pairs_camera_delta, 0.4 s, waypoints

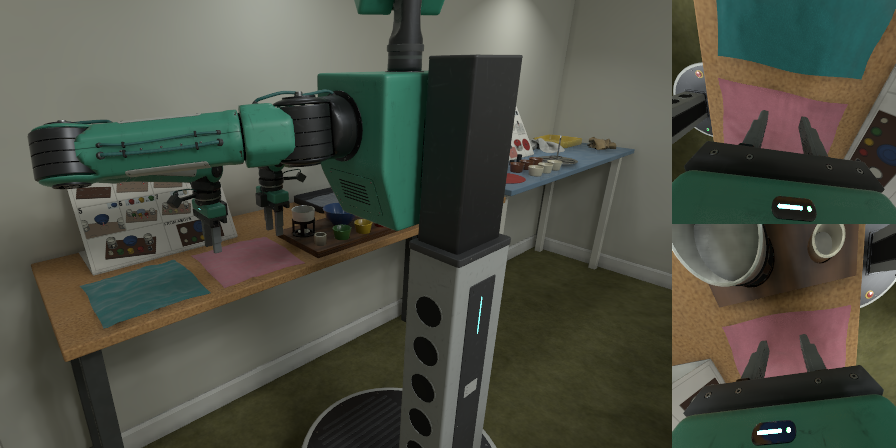R -180 13 1257, 1 94 35, 60 27 -75, 46. L -327 56 1148, 1 94 35, -62 -27 74, 46. Base. Camera 523, -1 -94 -35

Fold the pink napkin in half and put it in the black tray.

R: position x=+0 y=+40 z=+12 rotation rx=+0.0 ry=+0.2 rz=+0.5 | L: position x=-2 y=+41 z=+14 rotation rx=+0.1 ry=+0.2 rz=+0.2 | base forward=+0 left=+0 turn_left=+0.0
